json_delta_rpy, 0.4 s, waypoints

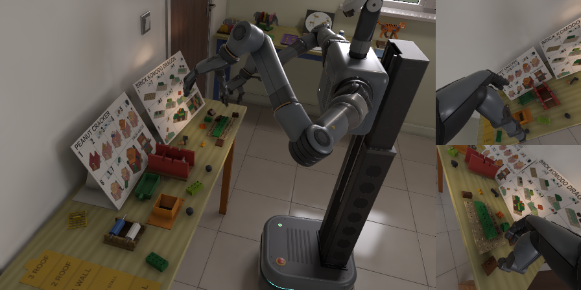R 478 -304 85, 0 0 -100, 89 45 0, 46, tips 17 15 123, 26 78 125, 6 78 125, -13 40 67. L 543 246 423, 0 0 -100, -100 0 0, 96, tips 17 13 122, 29 -106 123, 6 -107 125, -18 -107 121. Camera 424 1286 977, 5 -81 -59, -99 -12 7

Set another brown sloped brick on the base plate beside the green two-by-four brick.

{"right": {"position": {"x": -19.6, "y": -15.6, "z": -17.6}, "rotation": {"roll": 0.1, "pitch": 0.0, "yaw": -20.3}, "grip": 0.49, "thumb": {"thumb_x": 0.1, "thumb_y": -0.1, "thumb_z": 0.0}, "index": {"index_x": 0.3, "index_y": 0.4, "index_z": 0.0}, "middle": {"middle_x": 0.0, "middle_y": 0.4, "middle_z": 0.0}, "ring": {"ring_x": -0.2, "ring_y": 0.0, "ring_z": -0.2}}, "left": {"position": {"x": 0.1, "y": -0.1, "z": 0.0}}}
